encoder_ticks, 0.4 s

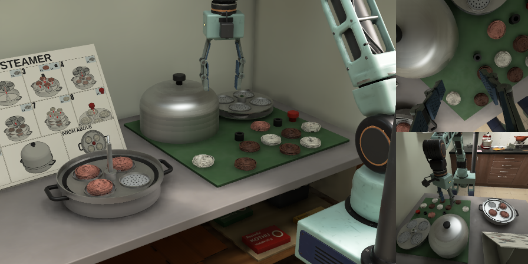R joints 5 30 1 76 0 74 23, 586 -37 180, 0 1 -100, -45 -89 -1, 72. Torso joints 212. Base. Camera -507 824 636, 75 -54 -40, -58 -81 0
2102,2390,2061,2907,2046,2892,2311,72,212,0,0,2048

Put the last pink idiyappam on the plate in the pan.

2174,2442,2017,2893,2068,2854,2328,72,212,0,0,2048
